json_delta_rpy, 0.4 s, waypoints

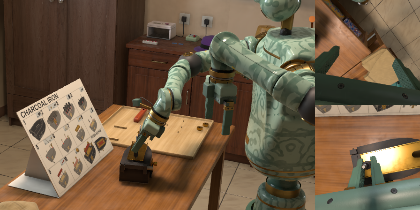R 541 87 901, 48 -4 -87, -8 -100 0, 14. L 315 363 1117, 0 -1 -100, -30 96 -1, 110. Base. Camera 499 1714 1635, -1 -94 -33, -100 -1 6

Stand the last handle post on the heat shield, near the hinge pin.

{"right": {"position": {"x": 0.0, "y": -0.7, "z": -7.5}, "rotation": {"roll": 0.0, "pitch": -0.1, "yaw": 0.0}, "grip": 0.07}, "left": {"position": {"x": -0.3, "y": -0.4, "z": 0.2}}, "base": {"forward": 0.1, "left": 0.0, "turn_left": 0.0}}
